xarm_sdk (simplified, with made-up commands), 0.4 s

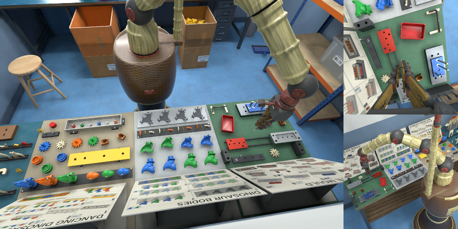R 537 513 124, -6 0 -100, -97 24 6, 4. Base. Camera 879 27 800, -56 9 -83, 14 99 2
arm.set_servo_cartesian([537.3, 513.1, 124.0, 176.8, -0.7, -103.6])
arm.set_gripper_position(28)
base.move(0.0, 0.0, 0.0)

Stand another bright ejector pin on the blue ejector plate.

arm.set_servo_cartesian([455.6, 567.7, 120.9, 174.1, -0.7, -96.8])
arm.set_gripper_position(0)
base.move(0.2, 0.2, 0.0)
